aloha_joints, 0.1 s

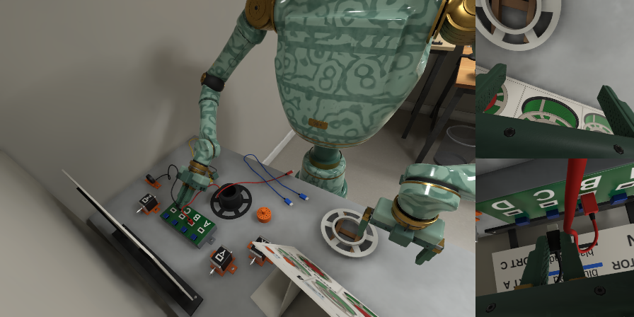R joints 20 44 -53 88 -5 -41 87, 520 -303 85, 83 -1 -56, 1 100 1, 15. L joints 37 55 -59 115 90 -105 85, 351 271 150, 1 0 -100, 0 100 0, 110. Torso joints 512. Base. Camera 714 188 697, -53 -51 -68, -59 79 -13
[0.642, 0.966, -1.034, 2.011, 1.570, -1.825, 1.491, 1.00, 0.351, 0.762, -0.916, 1.541, -0.083, -0.713, 1.526, 0.13, 0.512, 0.000, 0.000, 0.000]

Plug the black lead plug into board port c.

[0.642, 0.966, -1.034, 2.012, 1.569, -1.826, 1.491, 1.00, 0.350, 0.762, -0.917, 1.541, -0.082, -0.713, 1.526, 0.00, 0.512, 0.000, 0.000, 0.000]
